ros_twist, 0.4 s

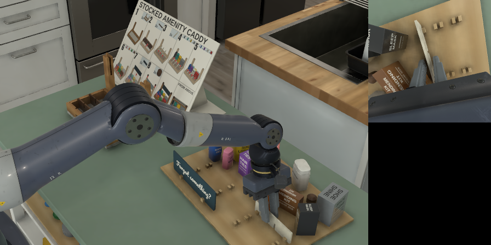R 692 -224 37, -3 -25 -97, -99 11 0, 17. Base. Camera -34 -794 963, 51 63 -59, 78 -62 0

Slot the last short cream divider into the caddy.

twist: {linear: {x: 0.000, y: 0.001, z: 0.001}, angular: {x: 0.00, y: 0.00, z: 0.02}}
gripper: {position: 0.000}
cmd_vel: {linear: {x: 0.000, y: 0.000}, angular: {z: 0.000}}
